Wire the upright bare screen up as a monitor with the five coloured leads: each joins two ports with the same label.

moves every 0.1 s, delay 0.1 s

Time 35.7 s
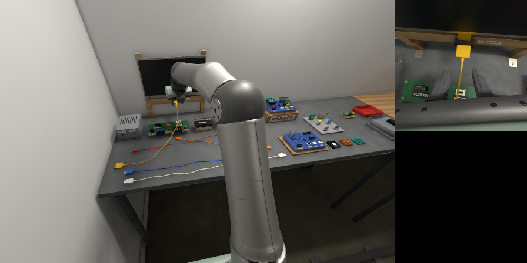C540 R476604424476585547589499546038e527536313 E490540

R509525456498464499500
R508525457498465499500
R509525458498466498500
R509521464498470499500
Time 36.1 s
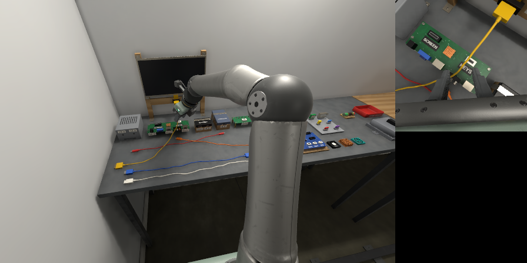C540 R480613407459586530559499581038e538535311 E490540

R507515473499478499500
R504509484499487499500
R501504493
hold
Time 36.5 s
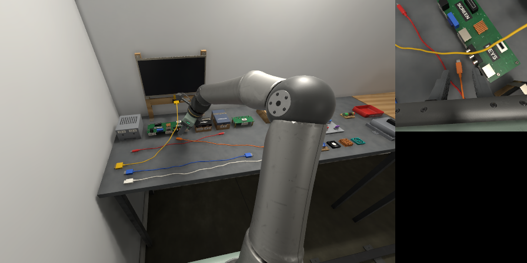C540 R483620395453587514527499596038e545535310 E490540

hold
hold
hold
R496510501499498499487
R492520502499497498500
